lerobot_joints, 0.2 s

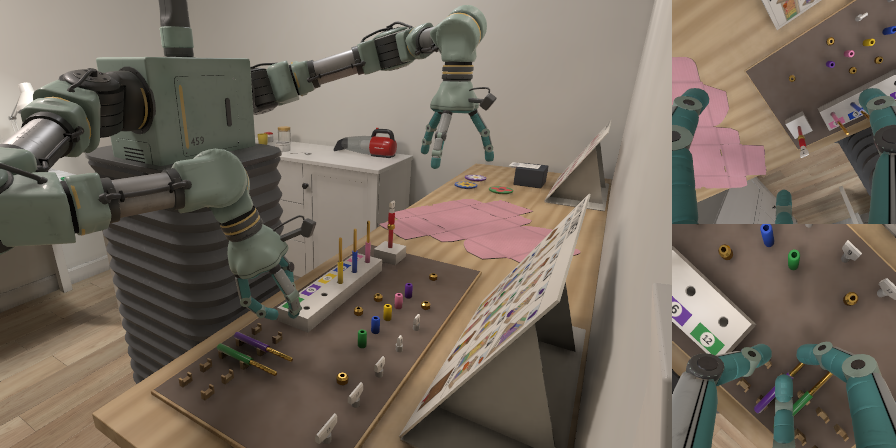R joints 69 54 -82 127 -139 84 -54, 441 -175 898, 24 26 -93, 25 -95 -20, 28, tips 0 -22 147, 19 11 146, -19 11 146. L joints 110 35 -102 80 -111 113 -84, 564 234 1096, 0 0 -100, 0 -100 0, 142, tips 0 82 147, 71 -41 147, -71 -41 147. Torso joints 386. Base. Camera 846 -640 1274, -51 78 -35, 84 54 0
{"right_j1.pos": 69.3, "right_j2.pos": 53.6, "right_j3.pos": -82.2, "right_j4.pos": 126.6, "right_j5.pos": -138.7, "right_j6.pos": 84.2, "right_j7.pos": -53.8, "right_grip.pos": 20, "right_thumb_x.pos": 0.0, "right_thumb_y.pos": -22.1, "right_thumb_z.pos": 146.6, "right_index_x.pos": 19.2, "right_index_y.pos": 11.4, "right_index_z.pos": 146.1, "right_middle_x.pos": -19.2, "right_middle_y.pos": 11.1, "right_middle_z.pos": 146.4, "left_j1.pos": 110.3, "left_j2.pos": 35.3, "left_j3.pos": -102.1, "left_j4.pos": 80.2, "left_j5.pos": -111.1, "left_j6.pos": 113.2, "left_j7.pos": -83.8, "left_grip.pos": 100, "left_thumb_x.pos": 0.0, "left_thumb_y.pos": 82.0, "left_thumb_z.pos": 146.6, "left_index_x.pos": 71.1, "left_index_y.pos": -41.0, "left_index_z.pos": 146.5, "left_middle_x.pos": -71.1, "left_middle_y.pos": -41.1, "left_middle_z.pos": 146.5, "t1.pos": 385.8, "forward.pos": 0.0, "left.pos": 0.0, "turn_left.pos": 0.0}

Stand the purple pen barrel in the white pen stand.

{"right_j1.pos": 73.1, "right_j2.pos": 49.6, "right_j3.pos": -85.9, "right_j4.pos": 120.0, "right_j5.pos": -136.9, "right_j6.pos": 93.9, "right_j7.pos": -53.8, "right_grip.pos": 20, "right_thumb_x.pos": 0.0, "right_thumb_y.pos": -22.3, "right_thumb_z.pos": 146.3, "right_index_x.pos": 19.1, "right_index_y.pos": 11.3, "right_index_z.pos": 146.2, "right_middle_x.pos": -19.1, "right_middle_y.pos": 11.1, "right_middle_z.pos": 146.4, "left_j1.pos": 110.3, "left_j2.pos": 35.4, "left_j3.pos": -102.1, "left_j4.pos": 80.2, "left_j5.pos": -111.1, "left_j6.pos": 113.3, "left_j7.pos": -83.8, "left_grip.pos": 100, "left_thumb_x.pos": 0.0, "left_thumb_y.pos": 82.0, "left_thumb_z.pos": 146.6, "left_index_x.pos": 71.1, "left_index_y.pos": -41.0, "left_index_z.pos": 146.5, "left_middle_x.pos": -71.1, "left_middle_y.pos": -41.1, "left_middle_z.pos": 146.5, "t1.pos": 385.7, "forward.pos": 0.0, "left.pos": 0.0, "turn_left.pos": 0.0}
